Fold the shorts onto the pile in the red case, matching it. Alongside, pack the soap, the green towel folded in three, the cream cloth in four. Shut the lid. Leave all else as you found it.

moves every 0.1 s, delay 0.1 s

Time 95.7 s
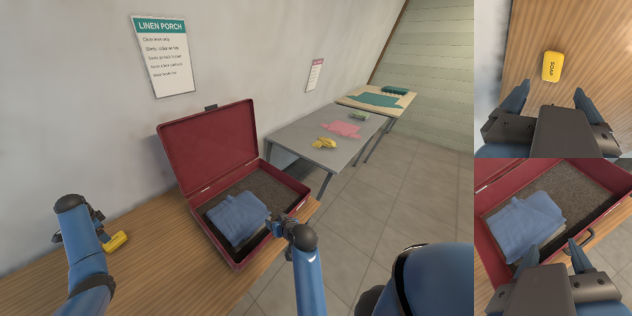C538 R540662343486574565598500521060e551660236 L348678335493600505581509442089e405637273 E488538

R500521499e500520500 L501521500e500520500
R500520499e500520501 L501520500e500520500
R500516500e500521503 L500516500e499519501
R501511500e500517505 L500511500e499515501
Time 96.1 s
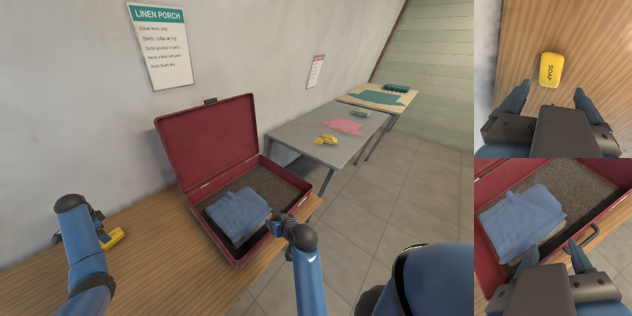C538 R540662343486574565598500521060e551660237 L349677335493600505581509442089e405637273 E488538

Re500509503
R500502500
hold
hold
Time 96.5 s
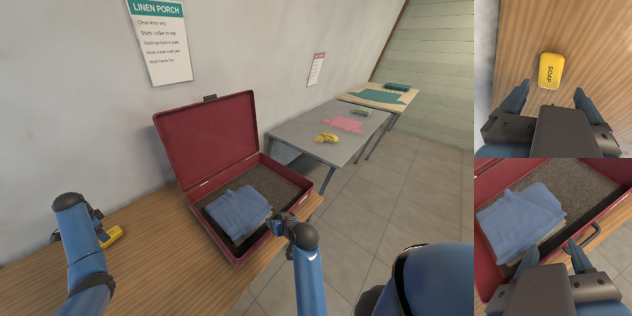C538 R540660343486574565598500521060e551660238 L349676335493600505581509442089e404637274 E488538

L500502500
hold
L498506503
L497512507
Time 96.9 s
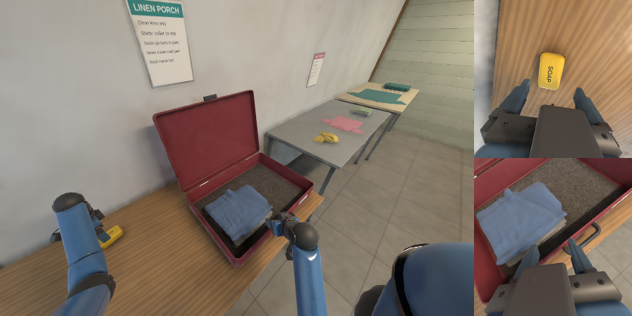C538 R540661343486574565598500521060e551660238 L348677335493600505581509442089e404637274 E488538

L496519509
L496525509500500500496
L497529507
L499530504
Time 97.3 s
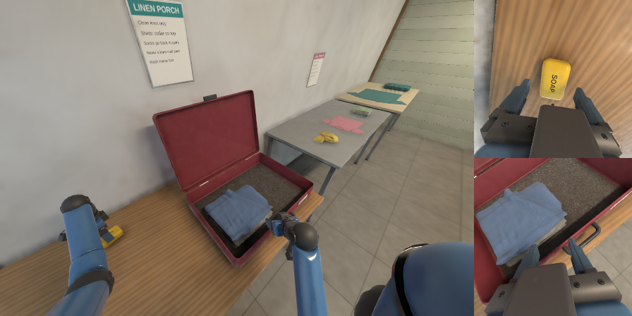C538 R541661343486574565598500521060e551660238 L347687339493600505581508442085e403635276 E488538

L500526501
L500520500
L500512500
hold
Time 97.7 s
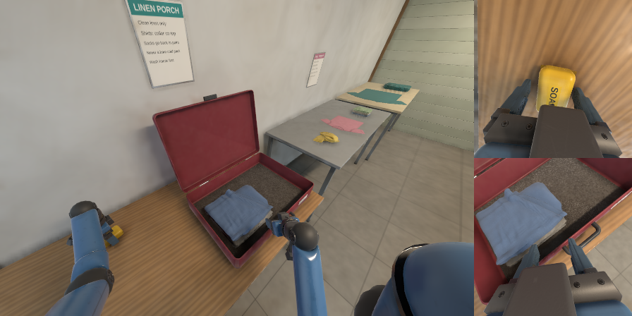C538 R541661343486574565598500521060e551660238 L347695339493600505581509442085e403634276 E488538

hold
L500501500500500500497
L500501500500500500497
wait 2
L500501499500500500497
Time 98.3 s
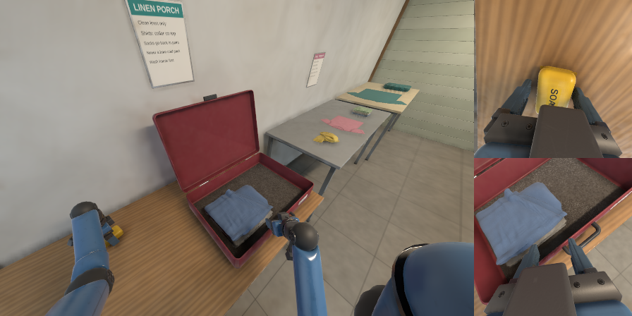C538 R541661343486574565598500521060e551660238 L347696340493600505581509442082e403634276 E488538

hold
L500501500500500500497
hold
L500500500500500500497
